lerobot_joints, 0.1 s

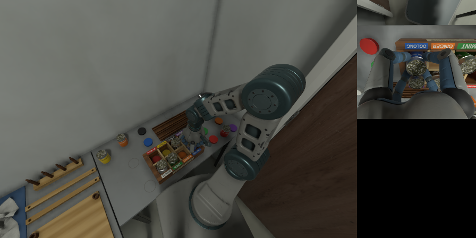R joints 63 -88 2 144 1 33 -39, 352 -51 82, 1 -1 -100, 45 89 0, 45, tips 0 -32 157, 32 0 157, 0 32 157, -32 0 157. Torso joints 539. Base. Camera 13 139 756, 61 -20 -77, -31 -95 0
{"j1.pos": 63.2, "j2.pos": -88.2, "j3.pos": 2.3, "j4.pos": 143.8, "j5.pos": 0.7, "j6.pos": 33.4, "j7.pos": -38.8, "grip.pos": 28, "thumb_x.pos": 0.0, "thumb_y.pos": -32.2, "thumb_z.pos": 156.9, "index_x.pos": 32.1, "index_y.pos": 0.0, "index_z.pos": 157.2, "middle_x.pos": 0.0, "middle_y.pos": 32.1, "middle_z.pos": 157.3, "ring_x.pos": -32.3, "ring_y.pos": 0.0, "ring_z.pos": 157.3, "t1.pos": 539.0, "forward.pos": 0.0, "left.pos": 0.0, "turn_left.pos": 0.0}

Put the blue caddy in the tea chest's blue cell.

{"j1.pos": 63.0, "j2.pos": -87.9, "j3.pos": 3.9, "j4.pos": 144.4, "j5.pos": 0.7, "j6.pos": 31.0, "j7.pos": -38.8, "grip.pos": 19, "thumb_x.pos": 0.0, "thumb_y.pos": -21.3, "thumb_z.pos": 152.9, "index_x.pos": 14.1, "index_y.pos": 0.0, "index_z.pos": 149.2, "middle_x.pos": 0.0, "middle_y.pos": 13.1, "middle_z.pos": 149.3, "ring_x.pos": -13.3, "ring_y.pos": 0.0, "ring_z.pos": 149.3, "t1.pos": 539.0, "forward.pos": 0.1, "left.pos": 0.0, "turn_left.pos": 0.0}
